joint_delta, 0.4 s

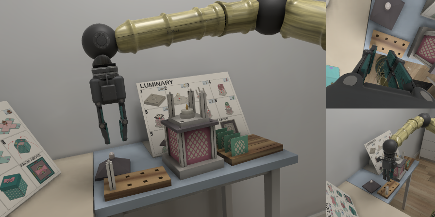R joints 113 -1 83 89 113 83 -88, 610 297 167, 0 0 -100, -9 -100 0, 30. Torso joints 495. Camera 30 365 335, 92 -33 -20, -36 -93 -10

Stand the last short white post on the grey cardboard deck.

R484468487489487480524500
